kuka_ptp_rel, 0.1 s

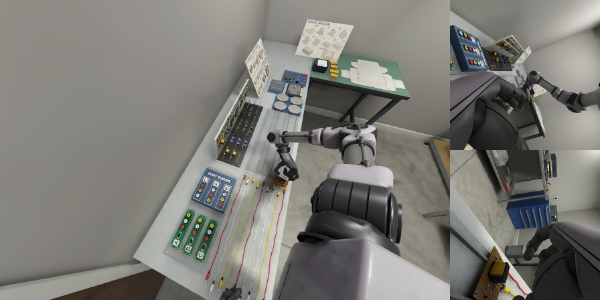R joints -35 68 90 107 -103 165, 104 -486 51, -3 70 -72, -98 10 14, 30, tips 16 15 109, 24 78 110, 5 44 74, -11 40 66, -27 38 59. L joints -52 23 141 109 -74 12, 66 53 235, -60 -77 22, -75 64 19, 96, tips 15 12 123, 26 -105 124, 5 -106 125, -16 -106 122, -40 -102 103. Torso joints 563. Base. Head -57 57. Camera 198 -59 805, 29 -46 -84, -84 -54 0

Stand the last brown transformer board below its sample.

R: PTP_REL {A1 1.39, A2 -2.28, A3 -1.08, A4 -2.34, A5 -1.30, A6 -0.20}
R: GRIP(24.6)
L: PTP_REL {A1 0.01, A2 0.13, A3 0.00, A4 0.08, A5 0.10, A6 -0.03}
SET_base({forward 0.0, left 0.3, turn_left 0.01})
